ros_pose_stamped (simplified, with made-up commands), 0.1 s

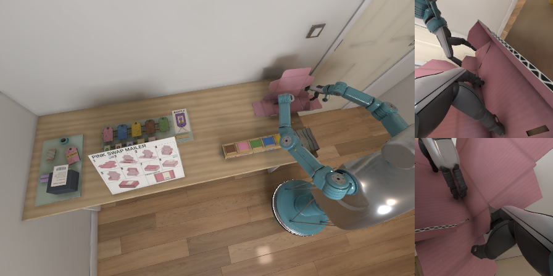R 693 -129 32, 4 1 -100, 96 27 4, 42, tips 15 18 124, 20 76 125, 4 75 125. L 722 57 15, 47 -1 -88, -5 100 -4, 96, tips 15 12 123, 21 -101 125, 4 -106 125. Base. Camera 135 857 1151, 38 -15 -91, -32 -95 2
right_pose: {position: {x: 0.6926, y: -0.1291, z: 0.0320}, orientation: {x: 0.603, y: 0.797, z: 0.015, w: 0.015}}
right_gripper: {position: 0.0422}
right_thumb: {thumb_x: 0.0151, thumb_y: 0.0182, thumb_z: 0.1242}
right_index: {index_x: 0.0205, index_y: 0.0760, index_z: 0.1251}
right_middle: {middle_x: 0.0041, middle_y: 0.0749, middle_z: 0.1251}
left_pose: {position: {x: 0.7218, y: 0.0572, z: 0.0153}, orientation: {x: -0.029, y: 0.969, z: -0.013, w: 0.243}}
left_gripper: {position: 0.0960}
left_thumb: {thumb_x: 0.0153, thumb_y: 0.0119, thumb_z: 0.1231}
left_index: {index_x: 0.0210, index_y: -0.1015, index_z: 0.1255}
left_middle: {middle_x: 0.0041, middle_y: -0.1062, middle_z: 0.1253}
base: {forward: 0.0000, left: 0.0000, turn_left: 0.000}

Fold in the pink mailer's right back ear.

right_pose: {position: {x: 0.6864, y: -0.1028, z: 0.0403}, orientation: {x: 0.547, y: 0.837, z: 0.016, w: 0.011}}
right_gripper: {position: 0.0418}
right_thumb: {thumb_x: 0.0149, thumb_y: 0.0180, thumb_z: 0.1243}
right_index: {index_x: 0.0208, index_y: 0.0746, index_z: 0.1244}
right_middle: {middle_x: 0.0042, middle_y: 0.0751, middle_z: 0.1252}
left_pose: {position: {x: 0.7210, y: 0.0608, z: -0.0039}, orientation: {x: -0.030, y: 0.972, z: -0.003, w: 0.234}}
left_gripper: {position: 0.0863}
left_thumb: {thumb_x: 0.0235, thumb_y: 0.0022, thumb_z: 0.1257}
left_index: {index_x: 0.0238, index_y: -0.0891, index_z: 0.1280}
base: {forward: 0.0002, left: 0.0001, turn_left: 0.000}
